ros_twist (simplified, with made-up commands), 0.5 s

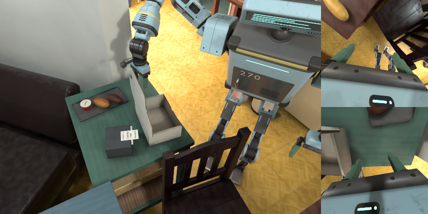R 303 -545 98, 3 -2 -100, -37 -93 1, 74. L 435 249 170, 0 0 -100, 0 -100 0, 110. Base. Camera 1035 -4 856, -60 -34 -72, -50 87 0

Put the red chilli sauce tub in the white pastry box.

right_twist: {linear: {x: 0.102, y: -0.194, z: 0.019}, angular: {x: -0.14, y: -0.20, z: -0.45}}
right_gripper: {position: 0.074}
left_twist: {linear: {x: 0.000, y: 0.000, z: 0.000}, angular: {x: 0.00, y: 0.00, z: 0.00}}
left_gripper: {position: 0.110}
cmd_vel: {linear: {x: 0.000, y: 0.000}, angular: {z: 0.000}}
